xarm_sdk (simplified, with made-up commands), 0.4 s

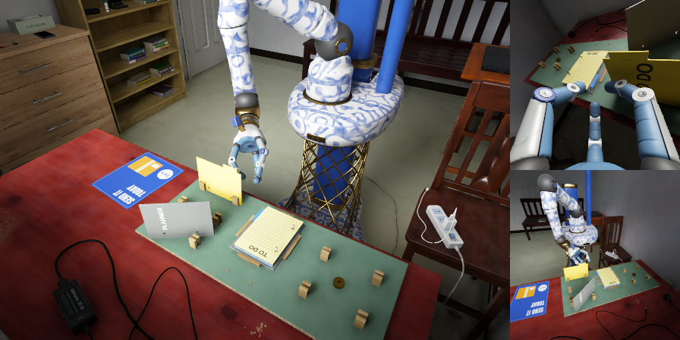R 470 -39 842, 75 53 -40, 9 -67 -73, 34, tips 0 -24 146, 22 13 147, -22 12 146. Base. Camera 1037 323 1377, -67 -42 -61, -52 86 -2
arm.set_servo_cartesian([470.3, -39.2, 842.0, -118.3, -33.4, -38.5])
arm.set_gripper_position(201)
arm.move_thumb(0.0, -24.5, 146.4)
arm.move_index(21.7, 12.7, 146.5)
arm.move_middle(-21.5, 12.5, 146.3)
base.move(0.0, 0.0, 0.0)

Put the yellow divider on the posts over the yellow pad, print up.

arm.set_servo_cartesian([462.4, -127.0, 883.7, -150.3, -52.4, 8.6])
arm.set_gripper_position(200)
arm.move_index(21.5, 12.7, 146.5)
arm.move_middle(-21.7, 12.6, 146.4)
base.move(-0.1, 0.0, 0.0)
